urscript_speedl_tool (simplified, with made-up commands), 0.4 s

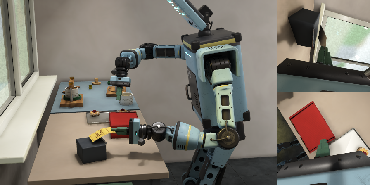R -112 543 1902, -10 91 -41, -97 0 23, 0. L -115 586 1508, -100 -1 4, 1 -100 0, 0. Base. Camera 703, 0 26 97, 100 0 0

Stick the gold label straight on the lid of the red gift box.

right: speedl(in_tool([0.000, 0.000, 0.000, 0.00, 0.00, 0.00]), a=5)
right: rq_move(255)
left: speedl(in_tool([-0.195, 0.018, -0.056, -0.01, -0.18, 0.00]), a=5)
left: rq_move(255)
set_base([0.000, 0.000, 0.000])
